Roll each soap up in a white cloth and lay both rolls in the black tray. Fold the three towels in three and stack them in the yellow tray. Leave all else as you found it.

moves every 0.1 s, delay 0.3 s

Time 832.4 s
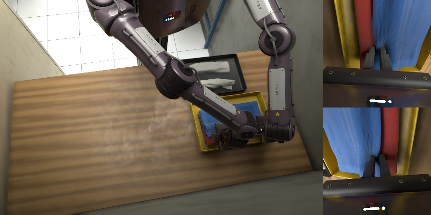C571 R574741304495596529516529406010e519639322 L618741312495596529484471594007e599641358

hold
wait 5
R497498502 L498498503
R498497501499500500500 L498496503499500499500
R498495500 L499493502
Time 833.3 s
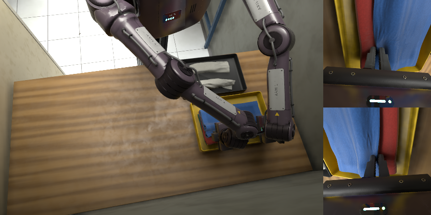C571 R574741304495596529516529406006e519639322 L618741312495596529484470594007e599641357

R498492500499500500500 L500492501498499500497
R498491499498500499500 L499490500
R498490498498500499500 L499489501498500499500
R497489498497499500500 L499488500497500499500
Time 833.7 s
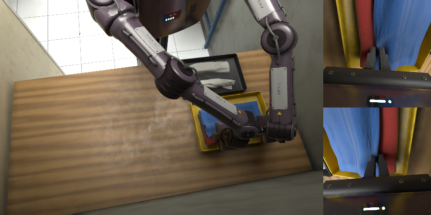C571 R574739304495596528516528405006e519638321 L618740311495596527483472595007e602639358

R497489499497499500500 L499488500496500499500
R498489499497500499500 L499488501496500499500
R498489499496501499500 L499488501496500499500
R498490500496500499500 L499489500497500499508
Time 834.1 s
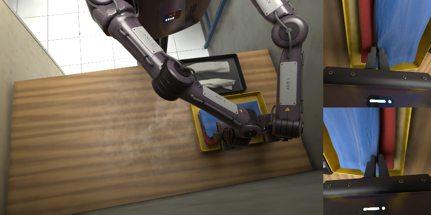C571 R574735302495597524517524404006e516634319 L619735310496597523483477596004e608633361

R497491500497500499500 L499491500497500500500
R497494500498500500500 L499493500
R498496500 L499496501499499499500
L499498501499500499500
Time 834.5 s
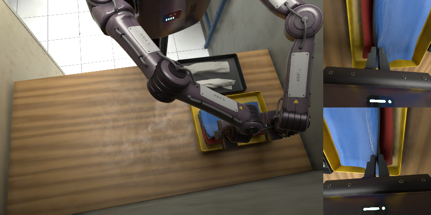C571 R574731302497598518517518403006e513630315 L619731310497598518483482597005e614629365

hold
L498498502500500500500
R497499501
hold
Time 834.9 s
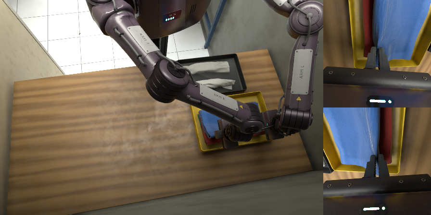C571 R575730301497598517517518403006e513629315 L619730309497599517483483597005e615628365

hold
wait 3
L499499502
hold
L499499502
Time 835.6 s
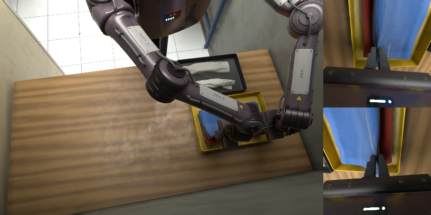C571 R574730301497598517517518403006e513629315 L619730310497599517483483597005e615628366

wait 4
R498500500499500499500 L499500501
R498501500498500499500 L499501500499500499500
R498503499497500500500 L499503499497500499500
R499505498496500499500 L500504498496500499500
R499506497495500499500 L500506497495500499500
R499506496494500499500 L500507496495500499500
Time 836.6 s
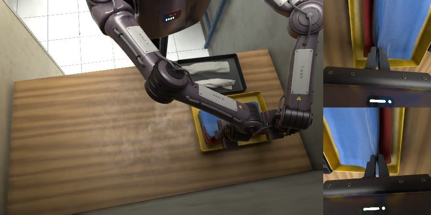C571 R574730301497599516517516403006e512629315 L619730309498599516483484597005e616628366

R499507497494500499500 L499508496495500499500
R498508497495500498500 L499508497494500499500
R498508497495500498500 L499507498494500499500
R498506499495500499500 L499505499495500499500
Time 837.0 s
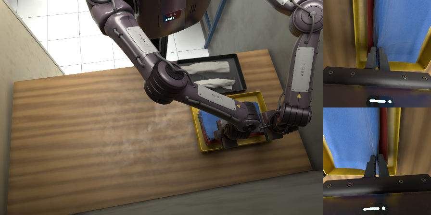C571 R575734299498600508518508402006e511630315 L620734307499600509483491598005e619629368

R499504500 L499504500497500499500
R498503500498500500500 L499502500
L499501500499500499500
hold
